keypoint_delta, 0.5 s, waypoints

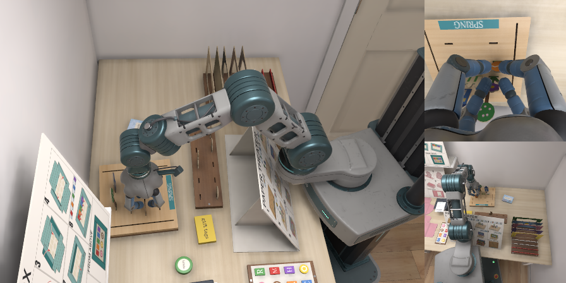R -110 1119 617, 4 100 5, -60 6 -79, 24, tips 0 -22 157, 21 0 157, 0 22 157, -21 0 158. Base. Camera 2017, 6 80 59, 100 -7 0

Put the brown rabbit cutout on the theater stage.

R630474664495504489486498484t500500500i500500500m500500500r500500500 B500500500
